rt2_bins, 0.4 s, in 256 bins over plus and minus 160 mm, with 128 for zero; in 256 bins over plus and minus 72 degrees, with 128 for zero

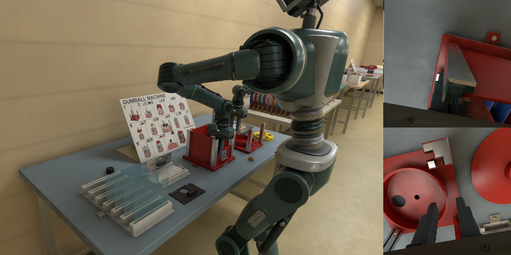R 395 -280 806, 1 0 -100, 100 0 1, 28. L 292 34 797, 0 -1 -100, 100 -1 0, 2. Base. Camera -232 909 1255, 58 -74 -33, -77 -63 6

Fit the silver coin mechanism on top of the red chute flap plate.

0 128 128 128 128 128 128 191 128 128 128 128 128 128 194 128 128 128
